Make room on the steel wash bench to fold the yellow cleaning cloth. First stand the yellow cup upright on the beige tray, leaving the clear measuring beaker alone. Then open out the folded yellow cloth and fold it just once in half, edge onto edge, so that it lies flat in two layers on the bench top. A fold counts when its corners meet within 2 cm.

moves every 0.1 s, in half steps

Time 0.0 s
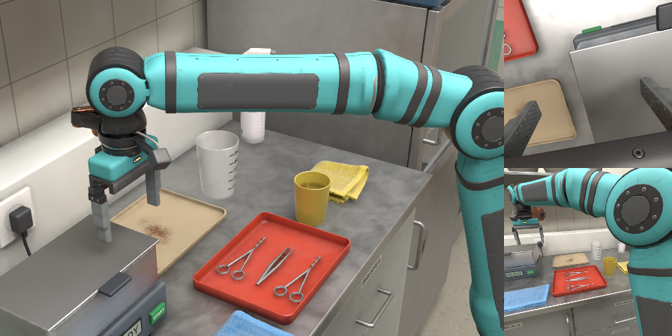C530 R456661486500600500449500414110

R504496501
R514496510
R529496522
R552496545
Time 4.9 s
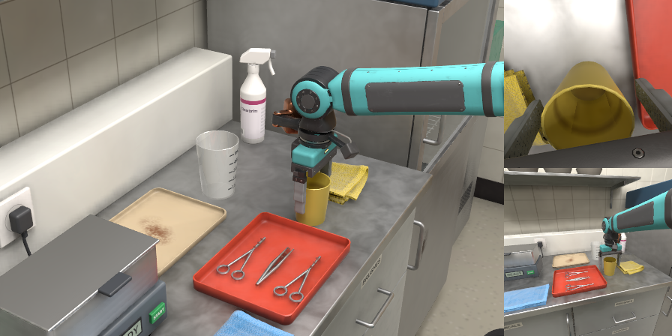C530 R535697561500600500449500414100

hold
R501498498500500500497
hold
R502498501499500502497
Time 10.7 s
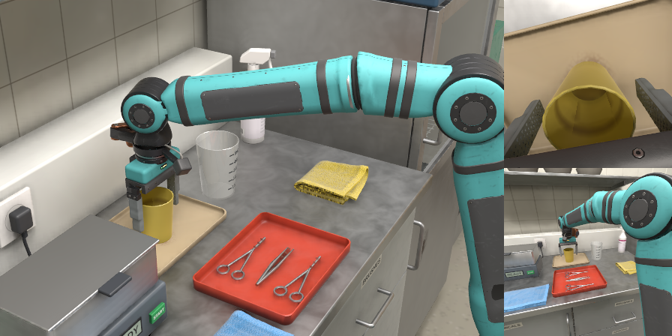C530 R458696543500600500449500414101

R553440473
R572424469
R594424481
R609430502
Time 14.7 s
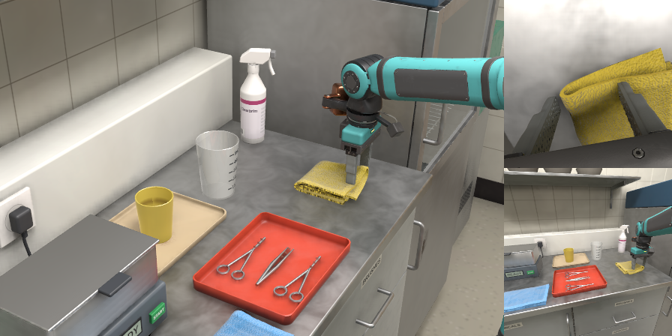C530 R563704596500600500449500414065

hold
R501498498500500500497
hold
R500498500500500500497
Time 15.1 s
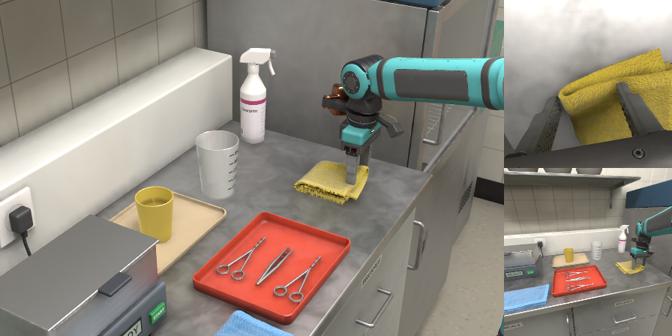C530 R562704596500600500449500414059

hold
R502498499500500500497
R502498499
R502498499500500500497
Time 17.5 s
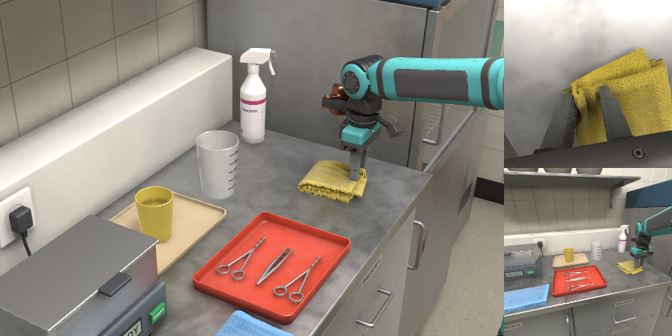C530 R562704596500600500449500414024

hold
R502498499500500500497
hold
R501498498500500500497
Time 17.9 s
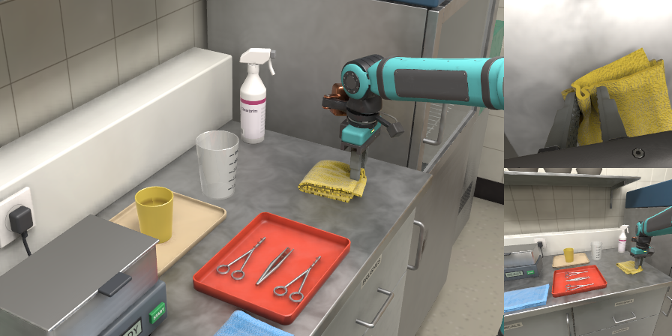C530 R563704596500600500449500414018

hold
R501500498500500500497
hold
R502498499500500500497
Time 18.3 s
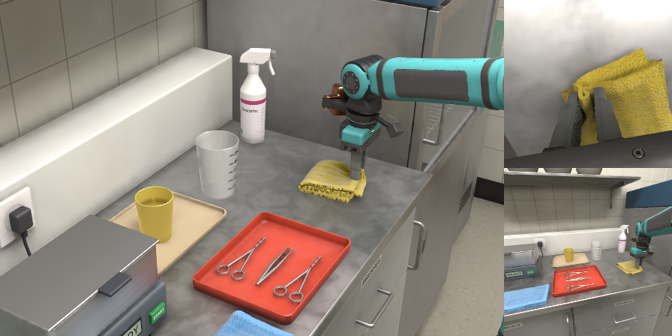C530 R562704596500600500449500414012

hold
R502498501500500500497
hold
R501498498500500500497
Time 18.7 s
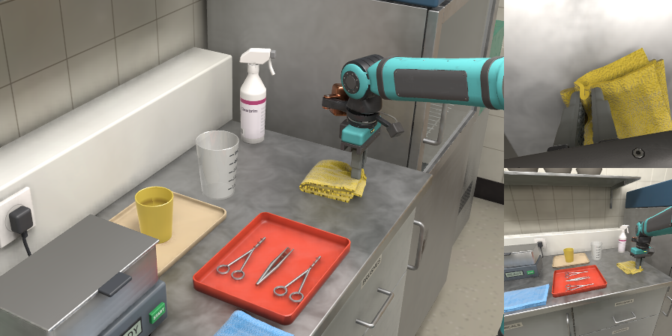C530 R563704596500600500449500414007

R501498498
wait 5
R501500496
hold
hold
hold
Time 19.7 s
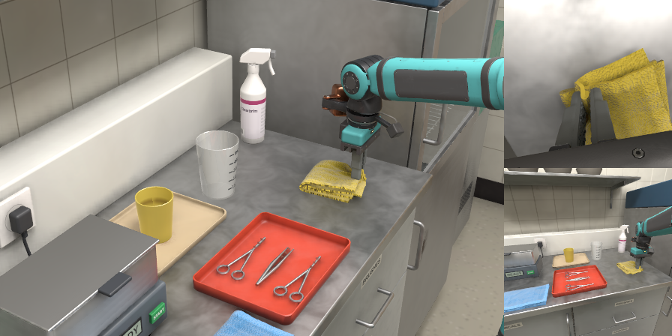C530 R562704596500600500449500414007

R491480494501498502500
R482456489503496503500
R468426481503494505500
R457406476505492505500
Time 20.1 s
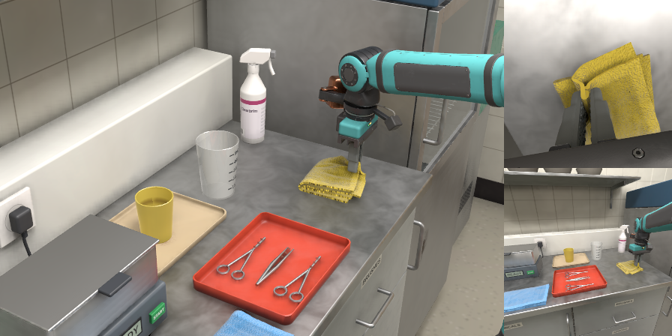C530 R559697594498600501451500413007

R446394477504488507500
R438390475506486510500
R434390476506484510500
R432390476508484510500
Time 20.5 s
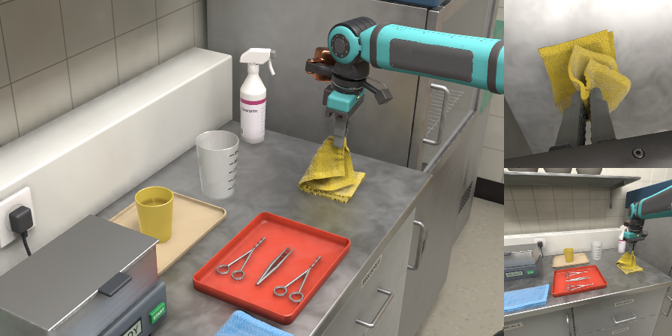C530 R549679590494600504458501409007

R433390472508482510500
R433390470510480511500
R435392464509478513500
R433394464511478513500
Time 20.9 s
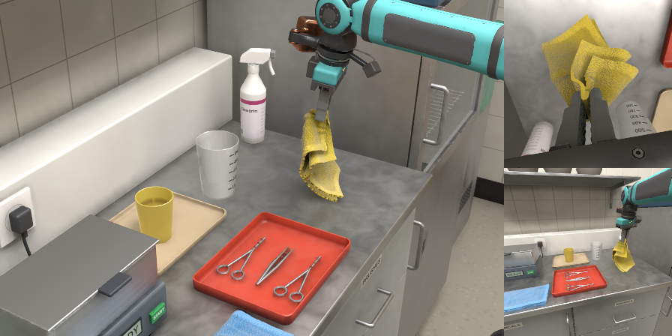C530 R538661586487599508468504405007

R431404463511480513500
R431418465510482511500
R428440468508482510500
R426460474508484508500
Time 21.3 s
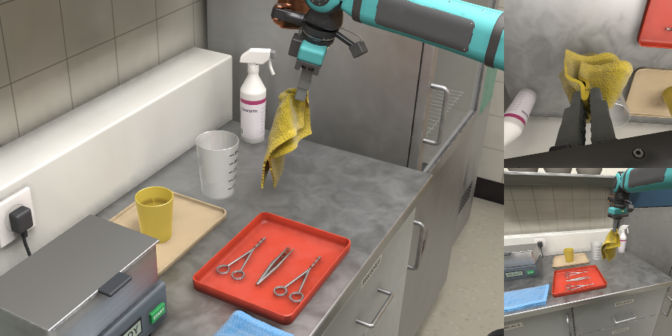C530 R526649580480597512478507403007

R429474479506486508500
R437482481507488506500
R458488487
R477494492
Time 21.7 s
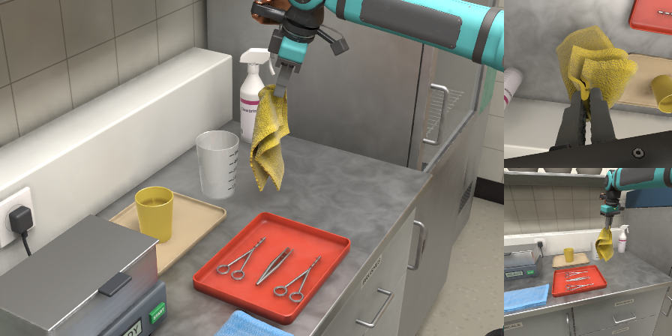C530 R516646577477596514483510402007

hold
hold
hold
hold
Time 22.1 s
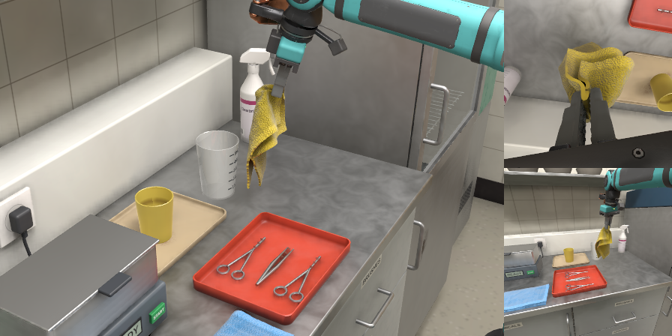C530 R516646577476596514484510402007

R502498499500498500500
hold
hold
hold
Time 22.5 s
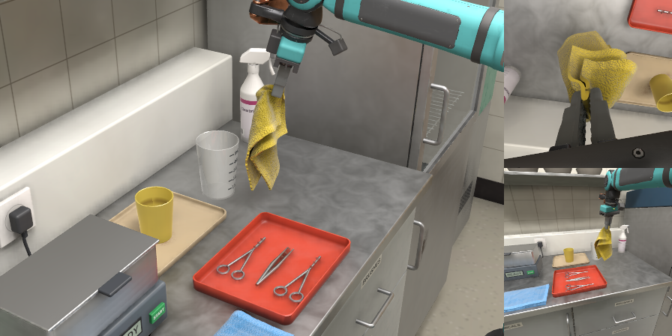C530 R516646577476596514484510402007

hold
hold
hold
hold
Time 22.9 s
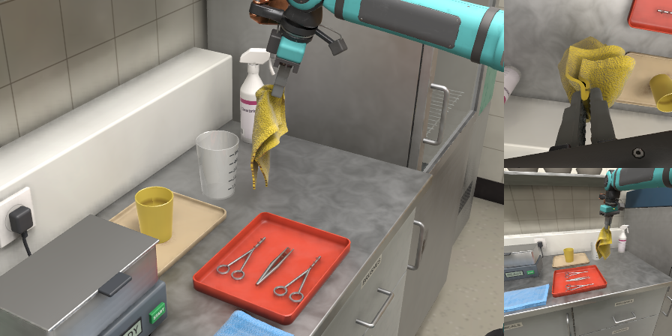C530 R516646577476596514484510402007

hold
hold
hold
hold
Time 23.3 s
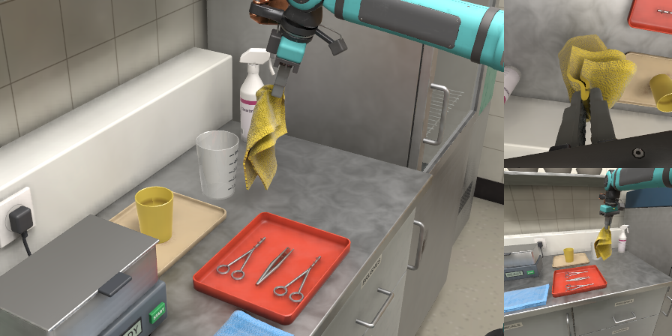C530 R516646577476596514484510402007

hold
hold
hold
hold
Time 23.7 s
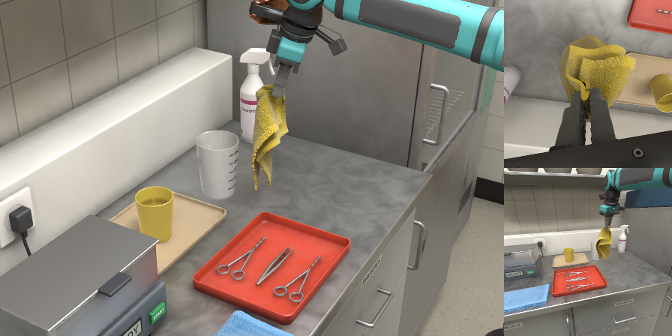C530 R516646577476596514484510402007

hold
hold
hold
hold
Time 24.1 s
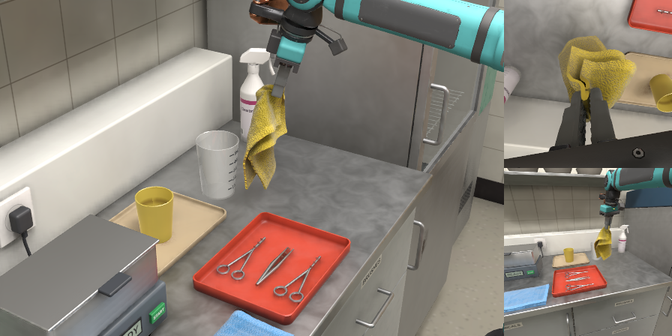C530 R516646577476596514484510402007

hold
hold
hold
hold
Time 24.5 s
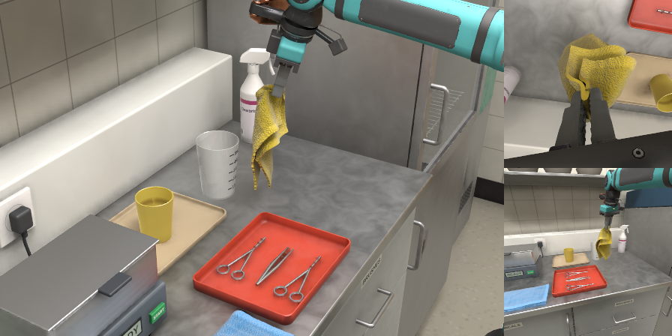C530 R516646577476596514484510402007

hold
hold
hold
hold
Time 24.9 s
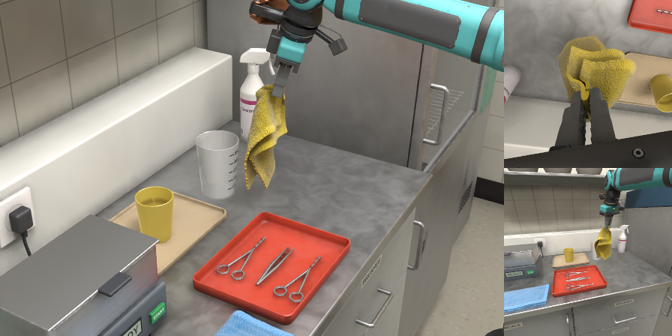C530 R516646577476596514484510402007

hold
hold
hold
hold
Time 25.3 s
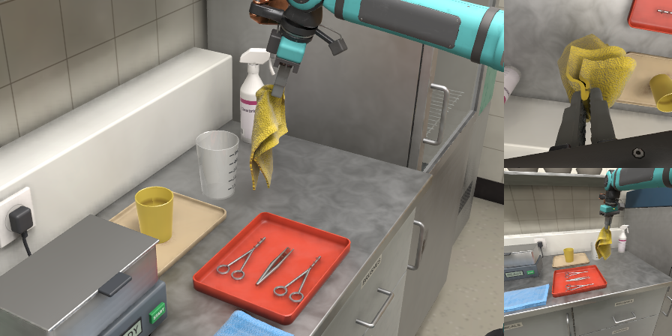C530 R516646577476596514484510402007

hold
hold
hold
R509518498498500501500
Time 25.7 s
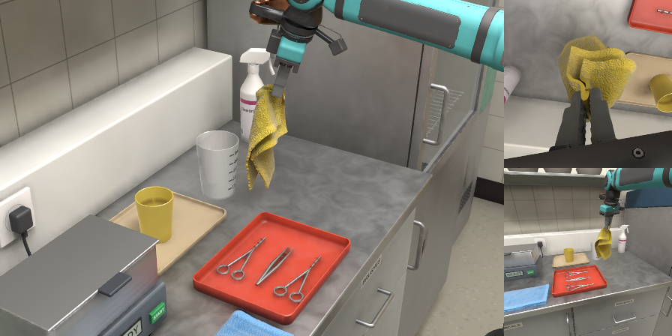C530 R516646577476596514484510402007

R517540498495500503500
R529566499490500506500
R542580499486502507500
R554584498482504506500
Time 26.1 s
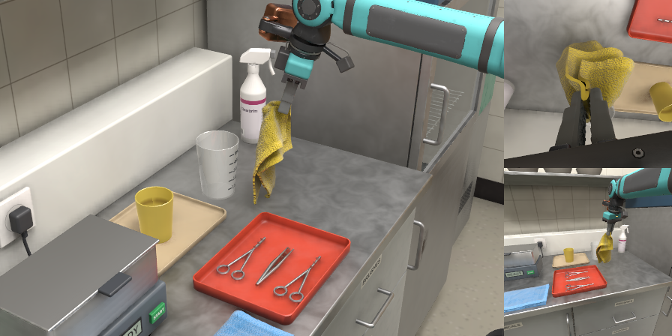C530 R520657577474596508483504401007

R565578498478510505500
R563562498474518504500
R555546496473524501500
R545532493469530498500
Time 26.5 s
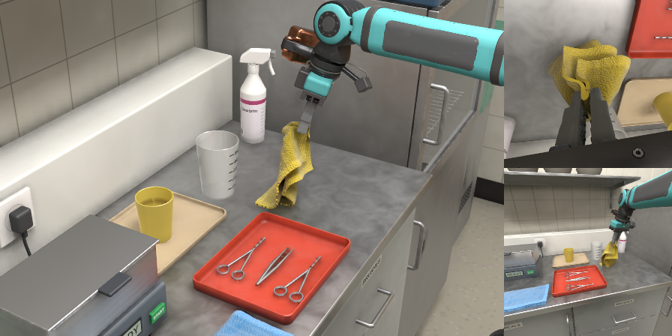C530 R530667577472596497474490404007

R540524490469534498500
R537520491468536498500
R540520490468536498500
R540520490468534496500
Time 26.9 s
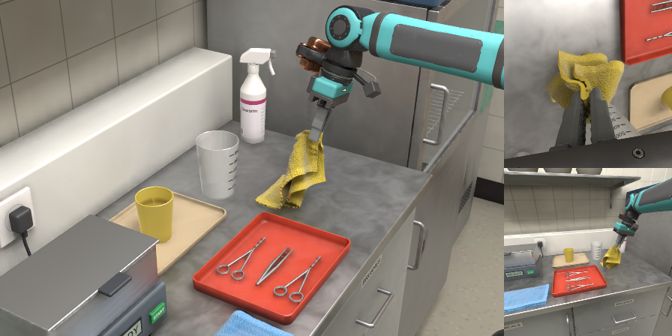C530 R536671576472595485455473415007

R537520491468534496500
R534516490471536492500
R529514493472536488500
R525510492475538485500
